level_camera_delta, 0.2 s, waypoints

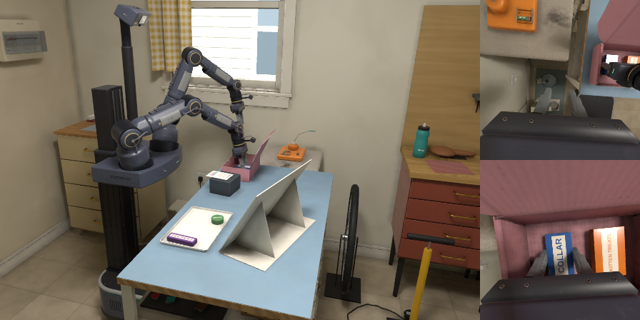R 37 754 1966, 25 97 -8, -28 0 -96, 48. L 14 565 2191, 20 98 -6, -29 0 -96, 34. Base. Camera 776, 0 34 94, 100 -1 0

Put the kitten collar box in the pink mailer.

R500501500500500500513 L500500500 B500500500
